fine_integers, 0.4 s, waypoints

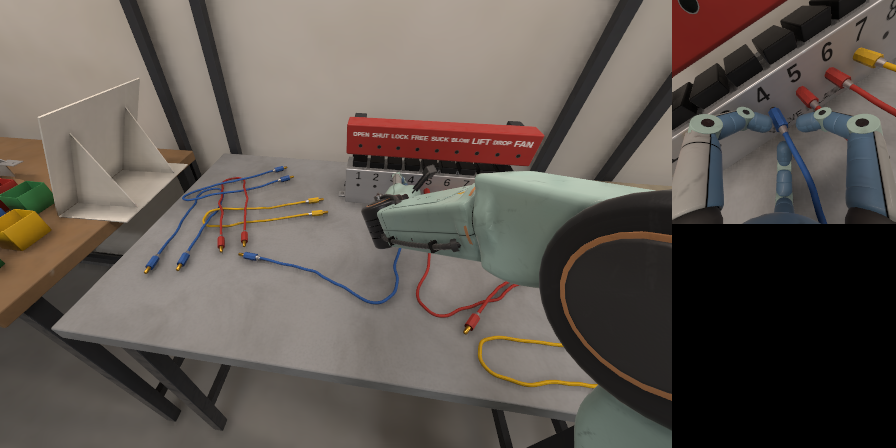R 672 120 918, 88 -26 -40, -47 -48 -74, 30, tips 0 -23 132, 20 11 132, -20 12 132. Base. Camera 93 222 1318, 75 11 -66, 14 -99 0
67216,12014,91791,-19376,13608,-14758,3011,0,-2277,13223,2008,1147,13246,-1995,1199,13212,0,0,0

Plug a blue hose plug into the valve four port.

58688,15034,93986,-19388,13614,-14742,3021,0,-2265,13223,2013,1169,13228,-1979,1201,13219,17,-3,-3
